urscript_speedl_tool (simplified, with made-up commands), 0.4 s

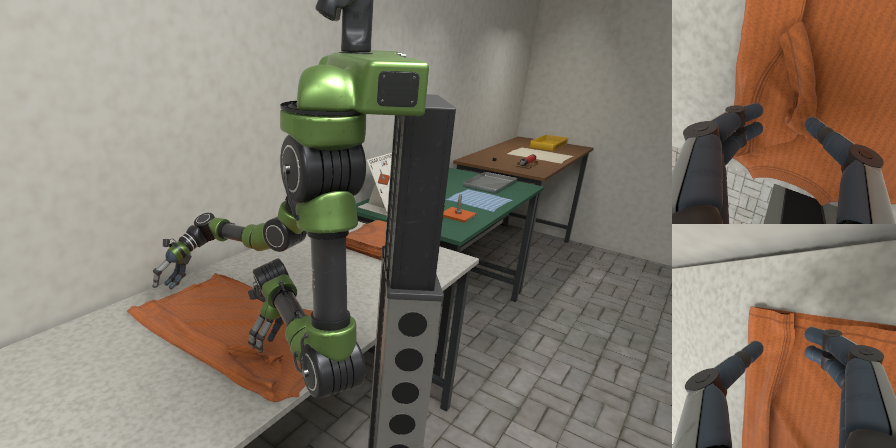R -545 789 1439, -46 87 -20, 41 40 82, 46, tips 0 -32 146, 12 31 147, -12 31 147. L -168 788 1128, -27 96 -3, 46 16 88, 46, tips 0 32 145, 12 -31 147, -12 -31 146. Base. Camera 1670, 1 36 93, 100 -3 0

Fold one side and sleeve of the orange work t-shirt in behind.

right: speedl(in_tool([-0.015, 0.044, -0.025, -0.09, 0.02, -0.11]), a=5)
right: rq_move(162)
right: set_thumb([0.000, 0.000, 0.000])
right: set_index([0.000, 0.000, 0.000])
right: set_middle([0.000, 0.000, 0.000])
left: speedl(in_tool([0.001, -0.010, 0.003, -0.03, -0.04, -0.03]), a=5)
left: rq_move(169)
left: set_thumb([0.000, -0.008, -0.001])
left: set_index([0.000, 0.007, -0.001])
left: set_middle([0.000, 0.004, 0.000])
set_base([0.000, 0.000, 0.000])
